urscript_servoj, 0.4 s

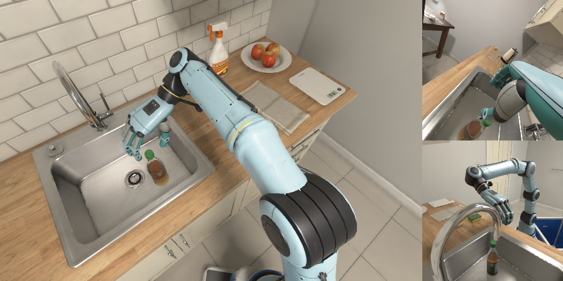R joints -36 6 16 76 50 96 -104, 583 447 1086, -20 17 -97, -73 63 26, 66, tips 18 13 148, 25 97 149, 5 98 149, -15 98 145, -32 101 130. Camera 275 215 1627, 55 8 -83, 14 -99 -1
servoj([-0.6226, 0.1018, 0.2839, 1.3226, 0.8789, 1.6695, -1.8230])
rq_move(107)
set_thumb([0.018, 0.013, 0.148])
set_index([0.025, 0.097, 0.149])
set_middle([0.005, 0.098, 0.149])
set_ring([-0.015, 0.098, 0.145])
set_little([-0.032, 0.101, 0.130])

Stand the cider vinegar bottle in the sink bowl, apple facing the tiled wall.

halt
